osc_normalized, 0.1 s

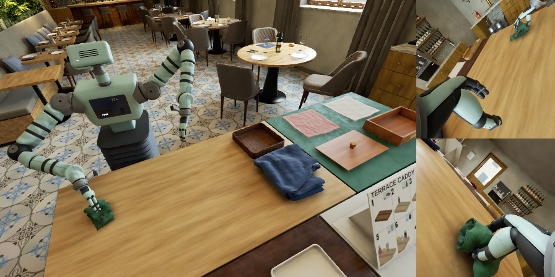R 532 -113 30, 36 18 -91, 82 40 41, 45, tips 13 17 106, 17 71 108, 4 77 106. L 325 361 181, 0 0 -100, -96 29 0, 48, tips 12 -9 105, 18 -70 105, 4 -70 105. Base. Camera 1218 313 853, -77 16 -62, 25 97 -6

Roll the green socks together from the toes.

[0.003, 0.001, -0.004, 0.003, -0.002, 0.000, 0.88, 0.002, 0.019, -0.019, 0.001, -0.022, -0.011, 0.002, -0.033, -0.006, 0.000, 0.000, 0.000, 0.000, 0.000, 0.000, -0.20, 0.000, 0.000, 0.000, 0.000, 0.000, 0.000, 0.000, 0.000, 0.000, 0.000, 0.000, 0.000]
